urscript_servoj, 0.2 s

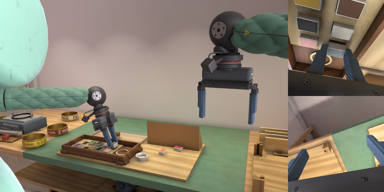R joints 118 46 -90 118 -63 99 -107, 604 -146 266, 0 0 -100, 0 100 0, 110. L joints 110 66 -108 107 111 -72 -44, 737 355 51, 5 -34 -94, 99 14 0, 31. Torso joints 448. Camera 6 -296 437, 82 54 -19, 55 -84 -3
servoj([2.0603, 0.8099, -1.5654, 2.0543, -1.1071, 1.7254, -1.8596]) # right
rq_move(0) # right
servoj([1.9144, 1.1436, -1.8929, 1.8752, 1.9399, -1.2573, -0.7694]) # left
rq_move(183) # left
set_torso([0.448])

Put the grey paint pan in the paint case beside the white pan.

servoj([1.9080, 1.1436, -1.8935, 1.8750, 1.9361, -1.2520, -0.7707]) # left
rq_move(196) # left
